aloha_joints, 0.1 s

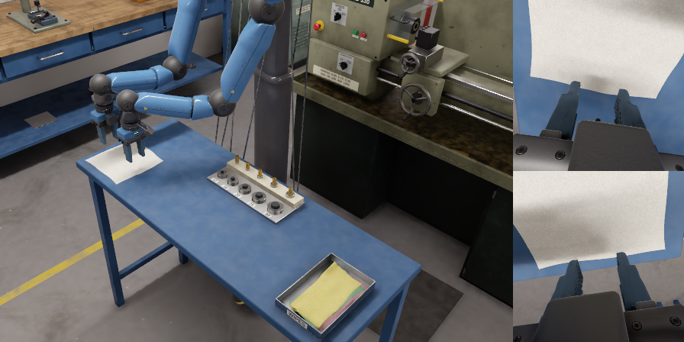R joints -7 16 88 0 -102 -94, 560 -158 66, 0 0 -100, 98 20 0, 44. L joints -27 19 84 -1 -101 -52, 528 3 66, 0 0 -100, -98 -20 0, 44. Torso joints 775. Base. Camera 1084 1490 1141, -48 -65 -59, -81 58 3
[-0.470, 0.325, 1.464, -0.011, -1.765, -0.906, 0.47, -0.127, 0.279, 1.535, -0.003, -1.783, -1.642, 0.47, 0.775, 0.000, 0.000, 0.000]

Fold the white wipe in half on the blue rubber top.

[-0.469, 0.327, 1.467, -0.011, -1.770, -0.907, 0.47, -0.127, 0.277, 1.538, -0.003, -1.784, -1.641, 0.47, 0.751, 0.000, 0.000, 0.000]
